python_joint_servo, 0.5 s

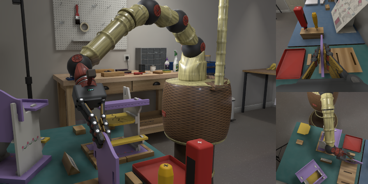R joints -36 54 19 52 64 53 71, 598 665 176, -21 74 -64, 96 26 0, 8. Torso joints 262. Camera 639 1286 419, -21 -96 -19, -98 22 0
arm.servo_j([-0.633, 0.947, 0.332, 0.915, 1.113, 0.930, 1.231])
arm.gripper.move(0.008)
torso.move(0.262)

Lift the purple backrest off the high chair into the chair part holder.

arm.servo_j([-0.633, 0.962, 0.337, 0.908, 1.122, 0.925, 1.216])
arm.gripper.move(0.000)
